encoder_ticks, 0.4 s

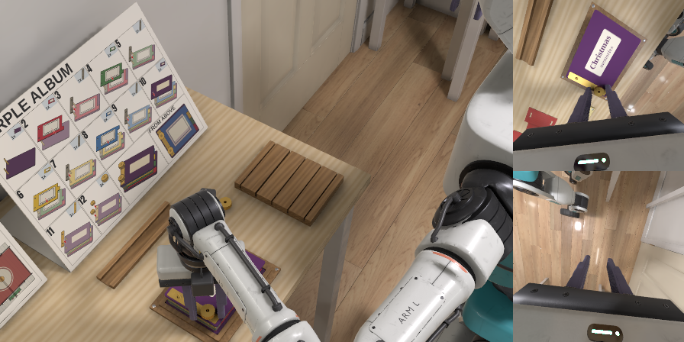R joints 126 82 -101 123 -71 108 -49, 320 -360 989, 0 0 -100, 100 5 0, 42. L joints 42 89 -38 110 91 -94 151, 359 465 873, 0 0 -100, -76 -65 0, 34. Torso joints 291. Base. Camera -36 867 1915, 37 -51 -77, -80 -59 0
3480,2977,904,3452,1238,3275,1492,42,2522,3065,1613,3301,3079,983,3769,34,291,0,0,2048

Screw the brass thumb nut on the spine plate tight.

3480,2976,903,3452,1238,3274,1492,42,2513,3066,1621,3301,3081,987,3225,10,291,0,0,2048
